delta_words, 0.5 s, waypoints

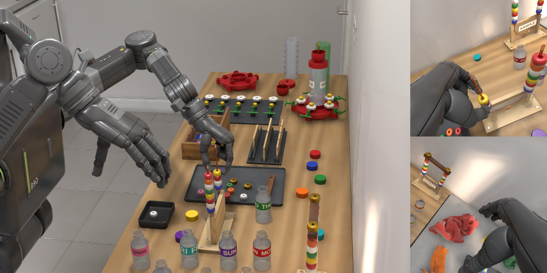R -149 482 824, 0 100 0, 98 0 -20, 96, tips 15 -12 123, 21 106 124, 4 106 125, -13 107 122, -28 104 102. L -8 750 1276, -7 94 -33, -98 0 21, 13, tips 15 -28 124, 16 -66 125, 7 -45 63, -10 -42 56, -22 -41 51. Base. Camera 914, -2 46 89, 100 5 0

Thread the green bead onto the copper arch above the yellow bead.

R right 0 L right 4 up 4 away 12 tipaway 0 open 3t500503500i500498500m499501509r500502506l501502507 B500500500
